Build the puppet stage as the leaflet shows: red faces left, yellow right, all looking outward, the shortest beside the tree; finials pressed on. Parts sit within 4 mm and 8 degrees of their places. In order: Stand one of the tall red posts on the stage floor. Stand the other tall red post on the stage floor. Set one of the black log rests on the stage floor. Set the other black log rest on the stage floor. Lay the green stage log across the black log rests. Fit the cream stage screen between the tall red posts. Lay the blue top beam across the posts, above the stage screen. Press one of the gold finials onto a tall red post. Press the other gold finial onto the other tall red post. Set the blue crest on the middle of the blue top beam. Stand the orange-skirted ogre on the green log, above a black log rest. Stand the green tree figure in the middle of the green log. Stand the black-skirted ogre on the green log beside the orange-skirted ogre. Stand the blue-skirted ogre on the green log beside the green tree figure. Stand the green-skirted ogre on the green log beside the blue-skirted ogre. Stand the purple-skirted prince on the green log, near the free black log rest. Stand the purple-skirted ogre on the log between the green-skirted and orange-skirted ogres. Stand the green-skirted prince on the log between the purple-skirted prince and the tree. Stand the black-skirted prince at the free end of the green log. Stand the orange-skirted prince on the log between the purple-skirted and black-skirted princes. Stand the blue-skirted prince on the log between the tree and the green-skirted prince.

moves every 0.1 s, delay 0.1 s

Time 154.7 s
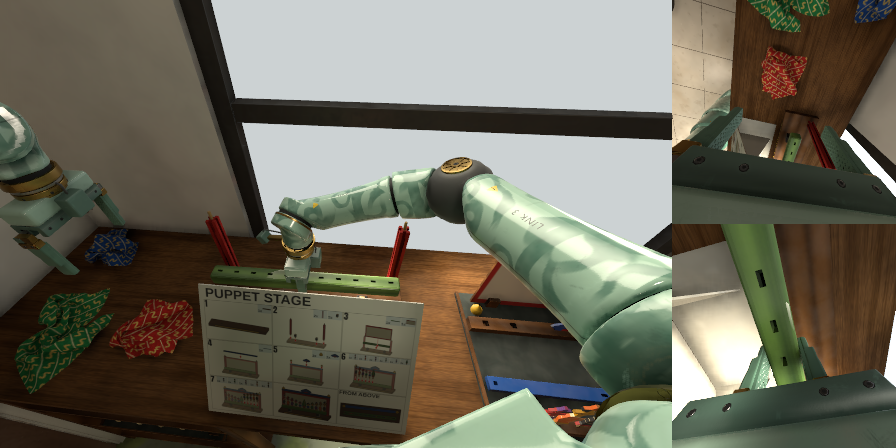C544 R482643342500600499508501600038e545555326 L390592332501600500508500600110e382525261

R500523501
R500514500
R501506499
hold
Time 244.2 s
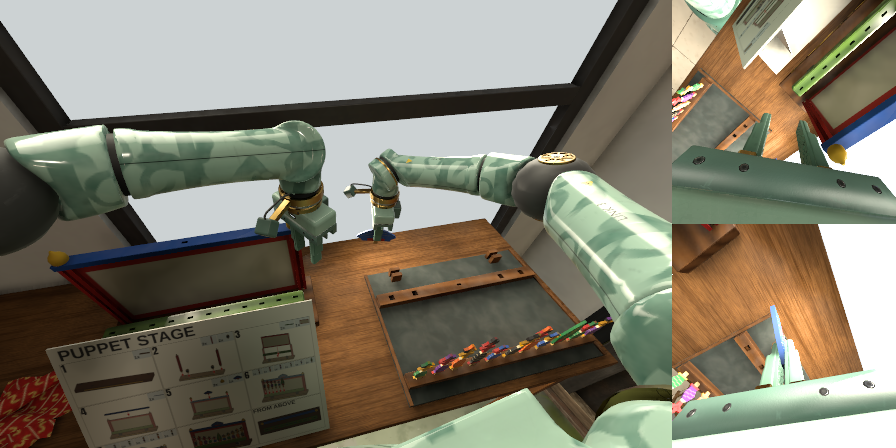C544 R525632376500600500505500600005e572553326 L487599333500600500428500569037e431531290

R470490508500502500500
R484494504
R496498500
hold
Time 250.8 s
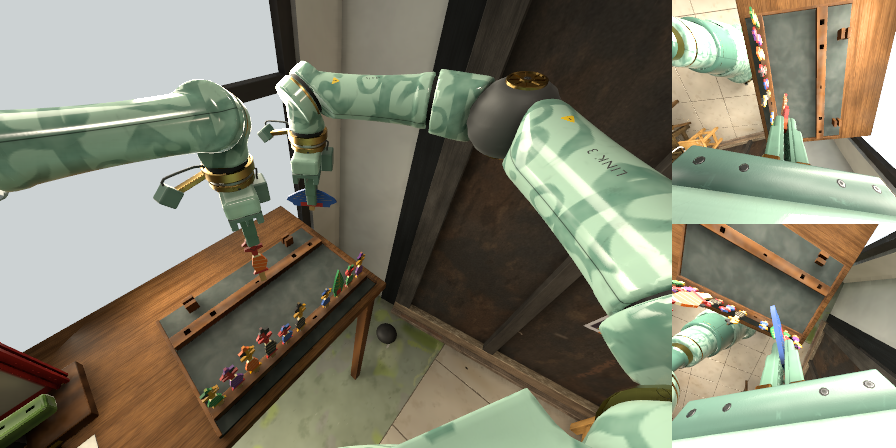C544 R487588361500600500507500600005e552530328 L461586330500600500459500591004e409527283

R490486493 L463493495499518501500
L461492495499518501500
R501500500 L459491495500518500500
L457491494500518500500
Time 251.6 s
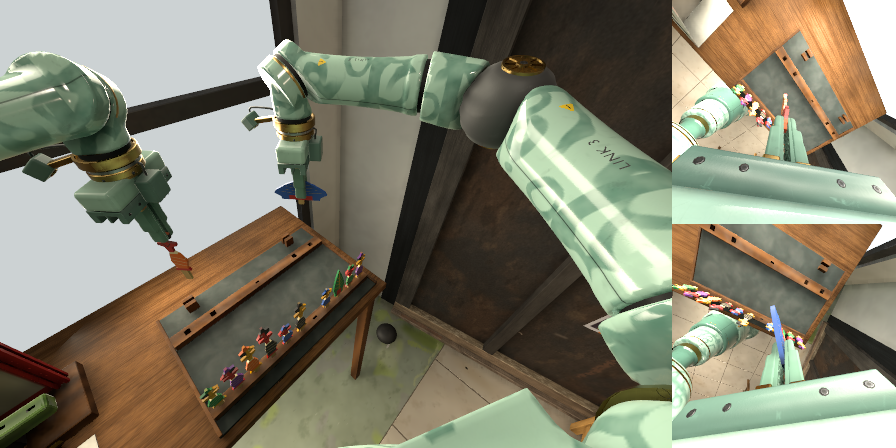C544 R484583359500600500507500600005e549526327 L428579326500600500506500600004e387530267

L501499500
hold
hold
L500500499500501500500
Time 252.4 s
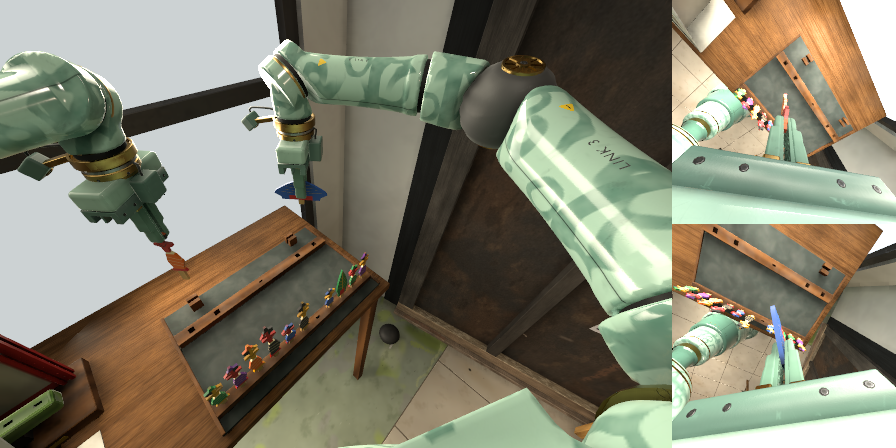C544 R483583359499600500507500600005e547526327 L427579326499600500507500600004e385530267

B507527540
B508534549
L499499499 B509539556
B509544563
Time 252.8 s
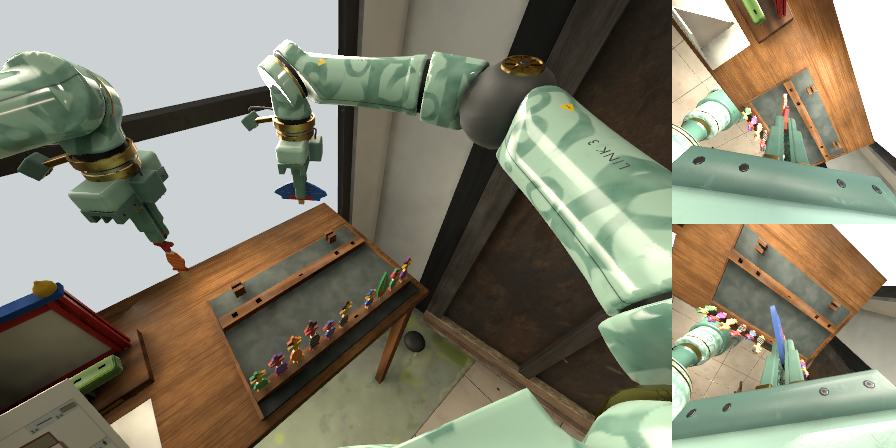C544 R483583359500600500507500600005e553526326 L427579326500600500507500600004e389530269

B510548569
B511551573
B511553576
B511554578
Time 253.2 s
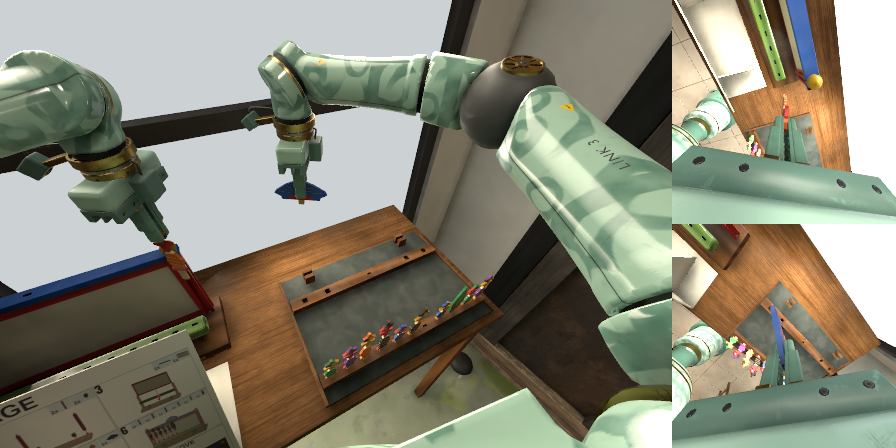C544 R484583359500600500507500600005e555526325 L427579326500600500507500600004e391530270

B511554577
B510553576
B510551573
B510548569
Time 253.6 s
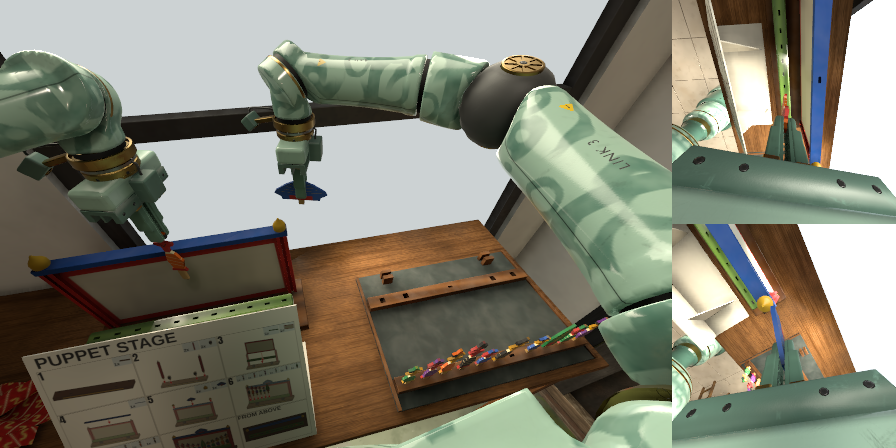C544 R484583359500600500507500600005e555526325 L427579326500600500507500600004e391530270

L502499499 B510544563
B509539556
R502499499 B507533548
B506527539
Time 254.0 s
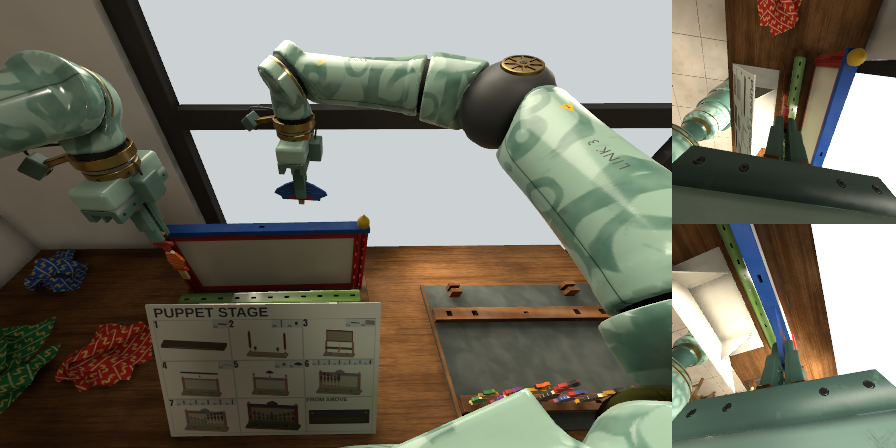C544 R484583359500600500507500600005e553526326 L428579326500600500507500600004e390530269

B505521530
B504514520
B502506509
hold
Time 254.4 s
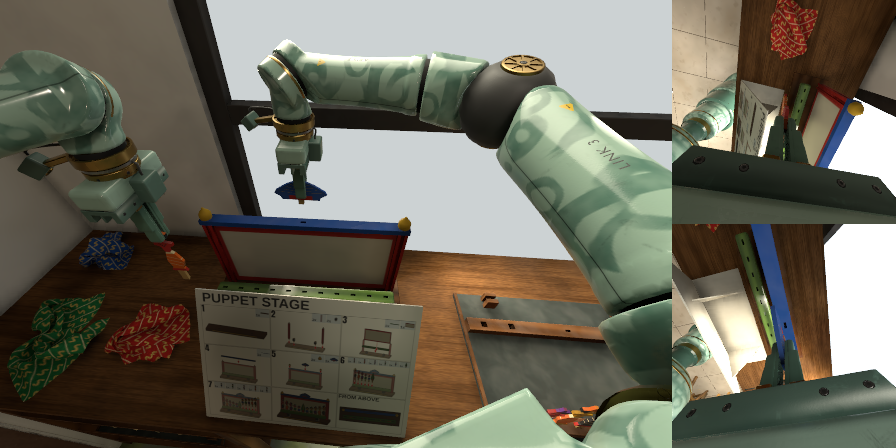C544 R484583359500600500507500600005e550526327 L428579326500600500507500600004e388530267

hold
hold
hold
hold
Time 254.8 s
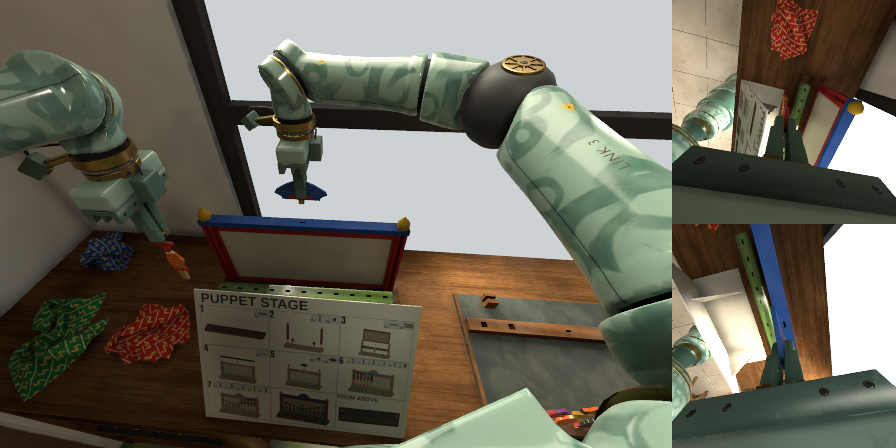C544 R484583359500600500507500600005e548526327 L427579326500600500507500600004e386530267

hold
hold
hold
hold
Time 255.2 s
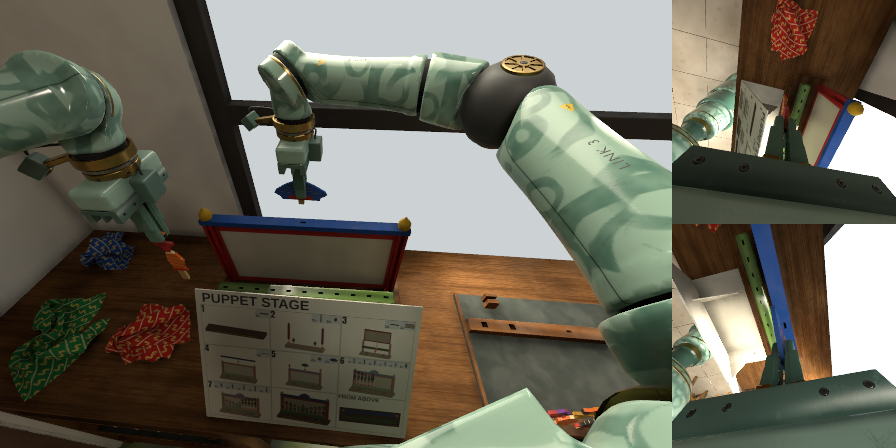C544 R484583359500600500507500600005e548526327 L427579326500600500507500600004e386530267

R499508500
R499518501
R499522501
R499521501
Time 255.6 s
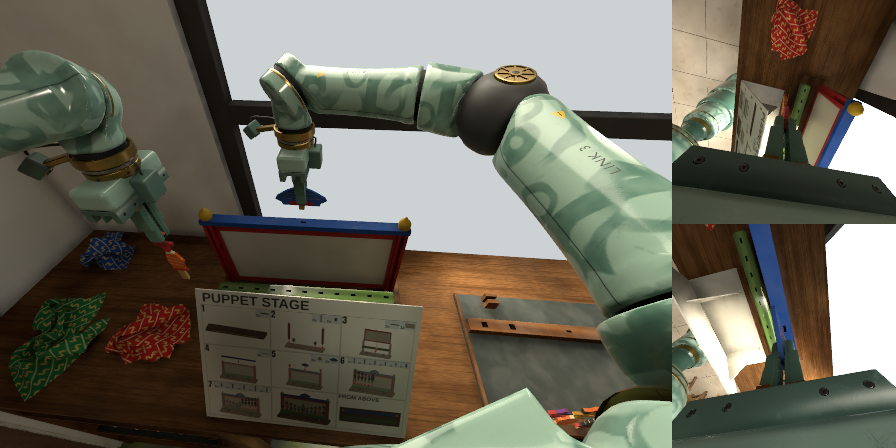C544 R483588359500600500507500600005e548528327 L427579326500600500507500600004e386530267

R499517501
R500512500
R501506500
hold
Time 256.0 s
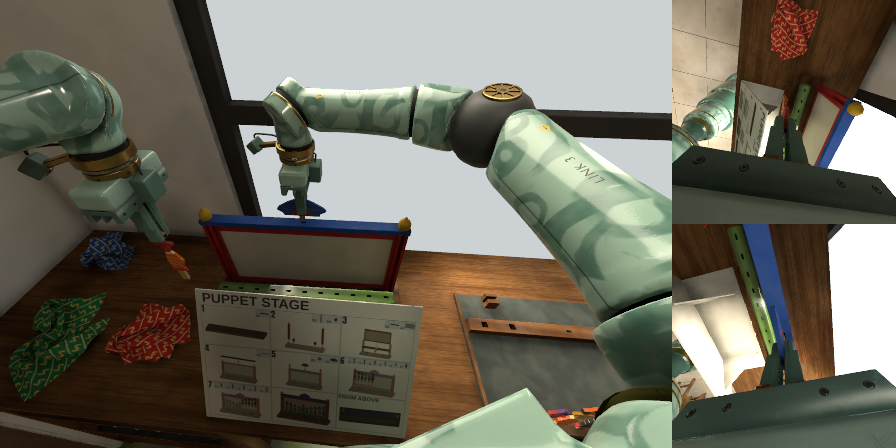C544 R483595359500600500507500600005e548533328 L427579326500600500507500600004e386530267

hold
hold
R500500499
R500501499
R500502499
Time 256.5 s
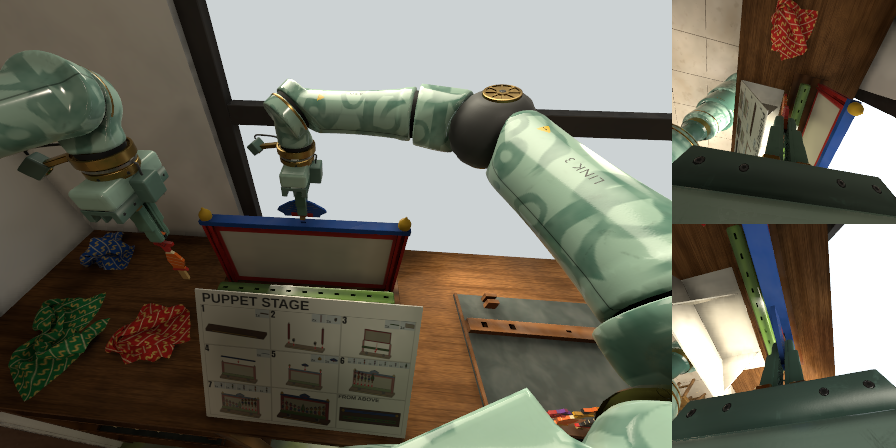C544 R483596360500600500507500600005e548533328 L427579326500600500507500600004e386530267

R500503499
R500504499
R500505499
R500505500
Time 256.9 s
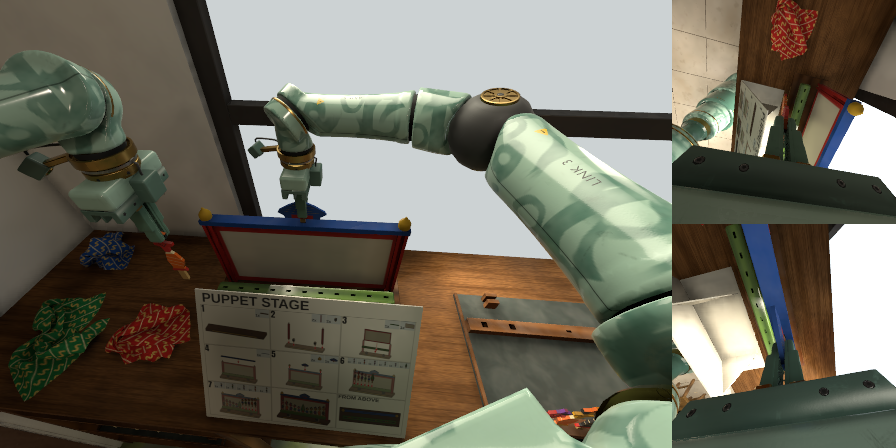C544 R483597359500600500507500600005e548534328 L427579326500600500507500600004e386530267

R500504500
R500504499
R500504499
R500504500
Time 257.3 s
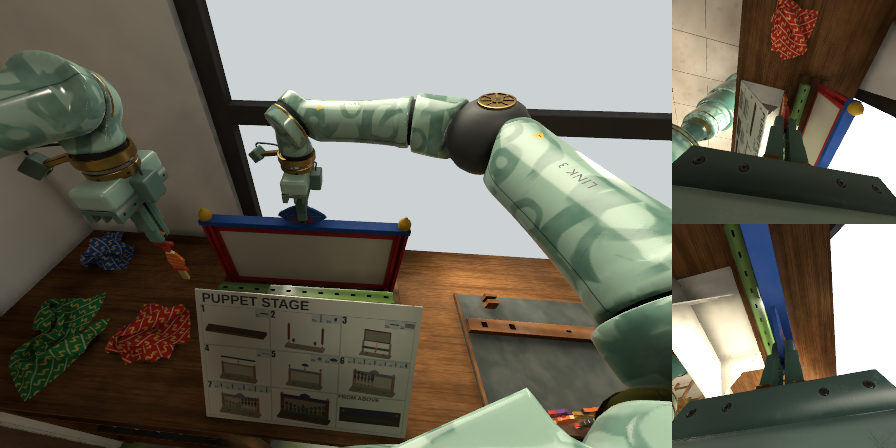C544 R483600359500600500507500600005e547536328 L427579326500600500507500600004e386530267

R500503500
hold
hold
R501500499500500500510
